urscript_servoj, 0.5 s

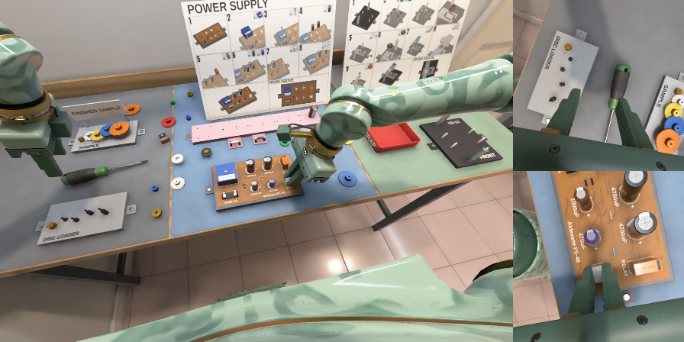R joints 105 54 -114 128 -112 61 -34, 388 -150 33, 0 35 -94, 100 -1 0, 11. L joints -44 137 44 108 -113 100 121, 478 331 135, -5 36 -93, 99 14 1, 46. Torso joints 265. Base. Head -12 58. Camera 165 -15 463, 52 -11 -85, -21 -98 0
servoj([1.8266, 0.9458, -1.9976, 2.2375, -1.9499, 1.0657, -0.5848]) # right
rq_move(230) # right
servoj([-0.7681, 2.3845, 0.7677, 1.8846, -1.9656, 1.7445, 2.1061]) # left
rq_move(148) # left
set_torso([0.265])
set_base([0.000, 0.000, 0.0000])
set_head([-0.2138, 1.0078])

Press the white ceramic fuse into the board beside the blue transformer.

servoj([1.8361, 0.9476, -1.9919, 2.2412, -1.9396, 1.0753, -0.5892]) # right
rq_move(195) # right
set_base([0.000, 0.000, -0.0004])
